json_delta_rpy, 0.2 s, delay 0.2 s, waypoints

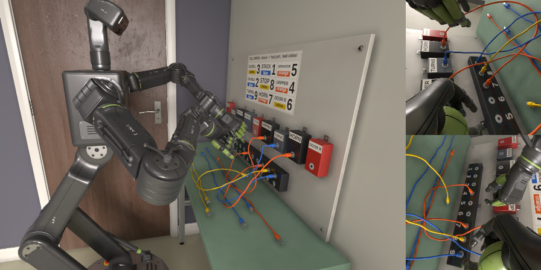R 472 -171 193, 61 -32 -73, 49 87 3, 11, tips 15 28 124, 15 65 126, 6 44 75, -10 40 66, -22 39 59. L 577 4 189, 64 16 -75, -23 97 1, 12, tips 15 -28 125, 15 -66 125, 7 -44 75, -10 -40 67, -22 -40 59. Base. Camera 176 -890 497, 23 93 -29, 97 -24 2

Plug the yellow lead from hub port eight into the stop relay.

{"right": {"position": {"x": 2.8, "y": -69.2, "z": 5.3}, "rotation": {"roll": 0.2, "pitch": -1.2, "yaw": -17.9}, "grip": 0.11, "thumb": {"thumb_x": 0.1, "thumb_y": -0.3, "thumb_z": 0.1}, "index": {"index_x": -0.2, "index_y": 0.3, "index_z": -0.1}, "middle": {"middle_x": 0.0, "middle_y": -0.5, "middle_z": -0.1}, "ring": {"ring_x": -0.1, "ring_y": 0.1, "ring_z": -1.1}, "little": {"little_x": 0.4, "little_y": 0.4, "little_z": -0.9}}, "left": {"position": {"x": -0.3, "y": -1.2, "z": -33.6}, "rotation": {"roll": -0.9, "pitch": -0.6, "yaw": -3.4}, "thumb": {"thumb_x": 0.0, "thumb_y": 0.0, "thumb_z": -0.2}, "index": {"index_x": -0.5, "index_y": -0.7, "index_z": 0.4}, "middle": {"middle_x": -0.1, "middle_y": 0.0, "middle_z": 0.1}, "ring": {"ring_x": -0.1, "ring_y": -0.9, "ring_z": 0.4}, "little": {"little_x": 0.3, "little_y": -0.1, "little_z": -1.2}}, "base": {"forward": -0.4, "left": 0.0, "turn_left": 0.0}}
